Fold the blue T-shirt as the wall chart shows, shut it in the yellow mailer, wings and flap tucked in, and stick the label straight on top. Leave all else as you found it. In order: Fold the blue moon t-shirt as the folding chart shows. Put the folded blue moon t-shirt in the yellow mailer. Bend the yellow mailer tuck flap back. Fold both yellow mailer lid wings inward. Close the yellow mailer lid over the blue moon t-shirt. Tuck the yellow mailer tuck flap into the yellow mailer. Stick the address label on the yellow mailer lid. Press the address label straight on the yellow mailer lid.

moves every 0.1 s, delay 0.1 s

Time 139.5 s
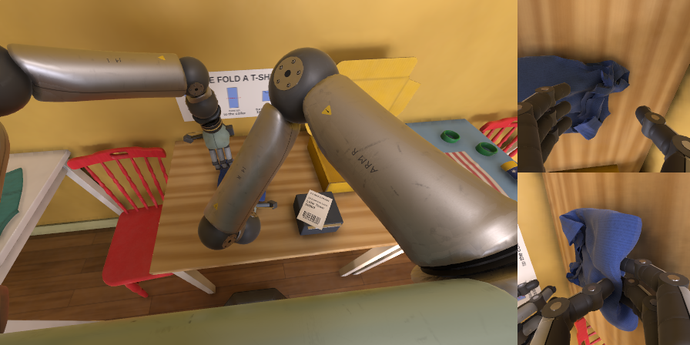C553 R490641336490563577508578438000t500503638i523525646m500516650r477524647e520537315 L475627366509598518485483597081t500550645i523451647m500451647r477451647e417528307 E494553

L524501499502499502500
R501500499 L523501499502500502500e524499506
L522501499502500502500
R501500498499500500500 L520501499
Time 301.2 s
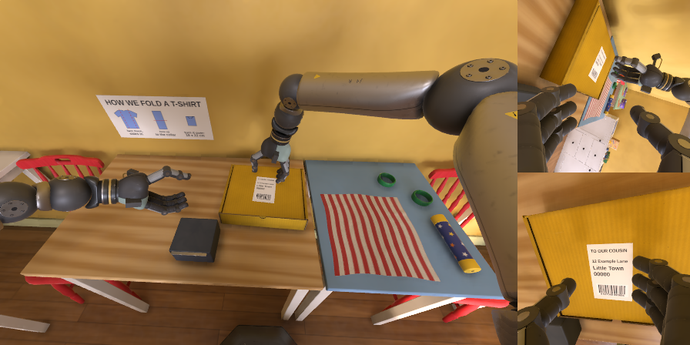C546 R514621368480598504597520488075t500453645i523546647m500546647r477546647e581529313 L449607336582540540531409527071t500545645i523456647m500456647r477456647e360554239 E502546

R540485491t500487500i500512500m500512500r500512500 Lt500513500i500488500m500488500r500488500
R543486490m500509499 Lt500511500i500490500m500490500r500489500
R544487489
R544488489
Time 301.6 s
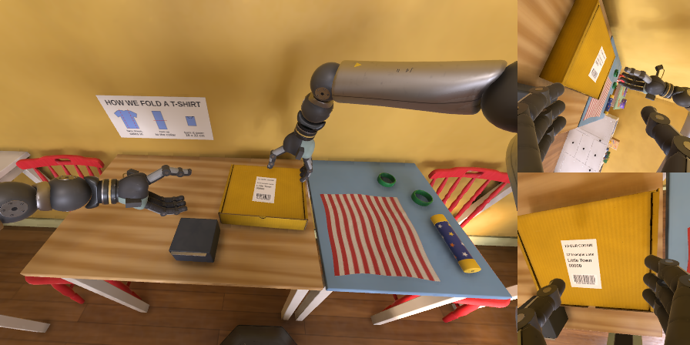C546 R529616365480598504597521488097t500442646i523557647m500557647r477557647e593526309 L449607336582540540531409527094t500557645i523444647m500444647r477444647e359554239 E502546

R544488489
R541488488e528492481
R539488487e525492481
R536488486e524494480
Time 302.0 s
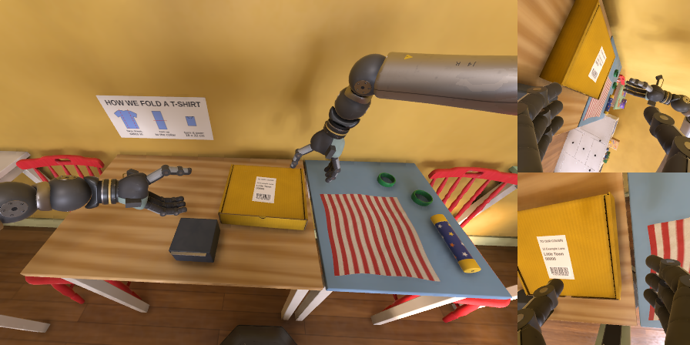C546 R548611360480598504597521488100t500441645i523557647m500558646r477557647e607523301 L449607336582540540531409527098t500559645i523443647m500443647r477442647e359554239 E502546

R535489485
R532490485
R529491486
R524493487
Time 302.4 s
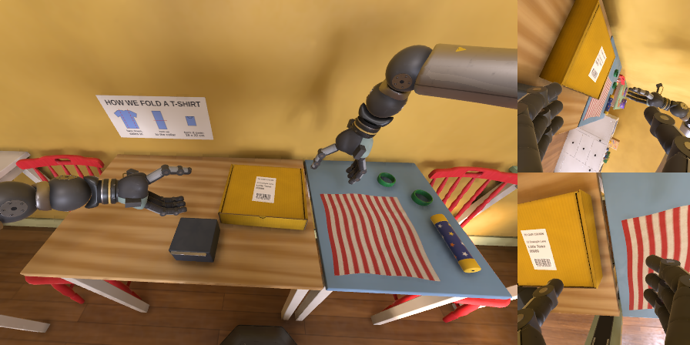C546 R562606354480598503597521488100t500441645i523557647m500558646r477557647e618521292 L449607336582540540531409527099t500559645i523443647m500443647r477442647e359554239 E502546

R519494489
R513496492
R509497495
hold
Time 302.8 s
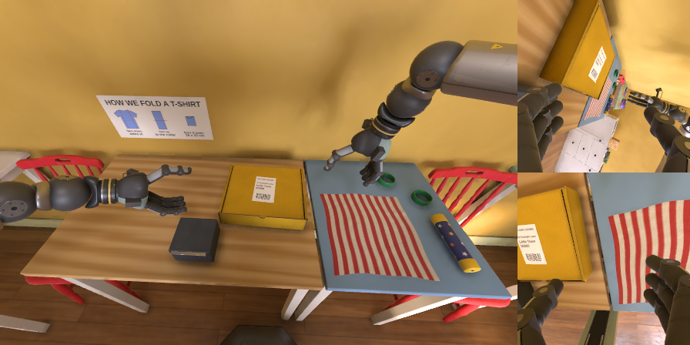C546 R570604351480598503597520488100t500441645i523557647m500558646r477557647e625521285 L449607336582540540531409527099t500559645i523443647m500443647r477442647e359554239 E502546

hold
hold
hold
hold
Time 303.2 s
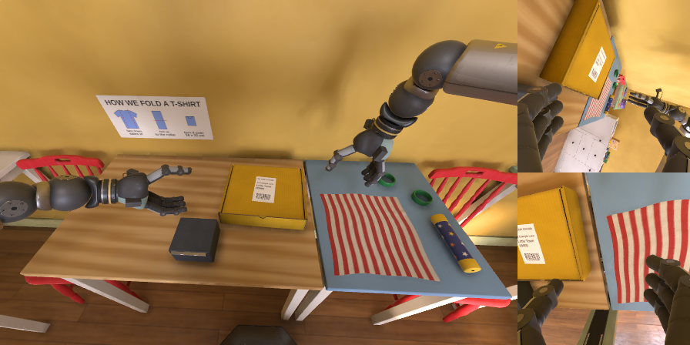C546 R570604351480598503597520487100t500441645i523557647m500558646r477557647e625521285 L449607336582540540531409527099t500559645i523443647m500443647r477442647e359554239 E502546

hold
hold
hold
hold
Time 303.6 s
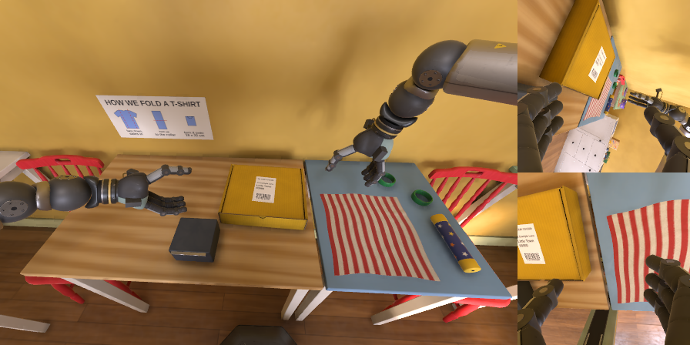C546 R570604351480598503597520487100t500441645i523557647m500558646r477557647e625521285 L449607336582540540531409527099t500559645i523443647m500443647r477442647e359554239 E502546

done
